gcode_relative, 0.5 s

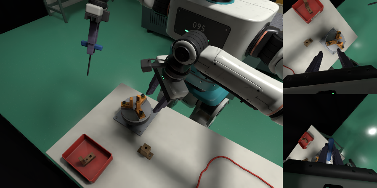R 422 -288 247, 43 7 -90, -64 -68 -36, 17. L 384 28 183, 4 -28 -96, -40 -88 24, 60. Base. Camera 668 251 634, -46 -46 -76, -72 69 2

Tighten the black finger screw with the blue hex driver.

T1 G91 G1 X-33.9 Y93.3 Z4.0 A-6.3 B11.1 C16.6 S0.2
T2 G91 G1 X14.9 Y98.5 Z18.4 A-8.1 B-18.1 C-28.6 S59.8
